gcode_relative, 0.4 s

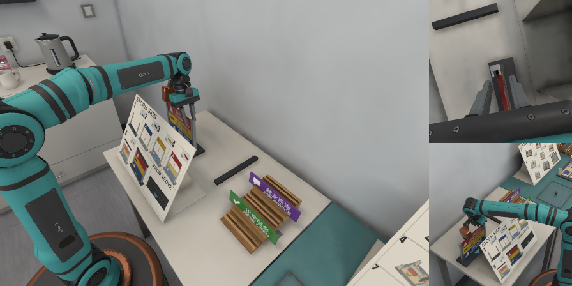R 640 -30 177, -8 -27 -96, -96 29 0, 32. Base. Camera 73 -543 716, 62 42 -66, 58 -82 3

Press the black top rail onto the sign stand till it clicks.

G91 G1 X-1.4 Y-10.8 Z37.9 A-0.2 B0.2 C-6.3 S59.9
